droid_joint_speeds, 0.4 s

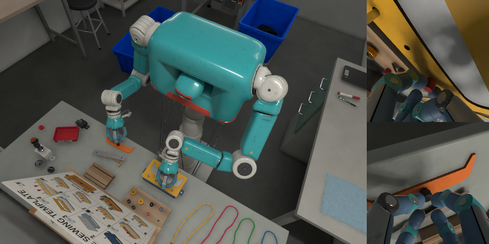R joints -9 11 -6 128 24 -90 -22, 353 -237 889, 41 29 -86, 71 50 51, 14, tips 0 -14 123, 14 0 123, 0 14 123, -14 0 123. L joints 36 16 -64 105 0 -102 87, 425 77 898, 61 17 -78, -75 -20 -63, 0, tips 0 -23 85, 10 0 120, 0 -18 123, -10 0 121. Torso joints 553. Base. Camera 680 231 1855, -51 -22 -83, -49 87 8

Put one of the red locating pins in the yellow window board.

[0.00, 0.00, 0.00, 0.00, 0.00, 0.00, 0.00, 0.88, 0.000, 0.000, 0.000, 0.000, 0.000, 0.000, 0.000, 0.000, 0.000, 0.000, 0.000, 0.000, 0.00, 0.00, 0.00, 0.00, 0.00, 0.00, 0.00, 1.00, 0.000, 0.000, 0.000, 0.000, 0.000, 0.000, 0.000, 0.000, 0.000, 0.000, 0.000, 0.000, 0.000, 0.000, 0.000, 0.000]
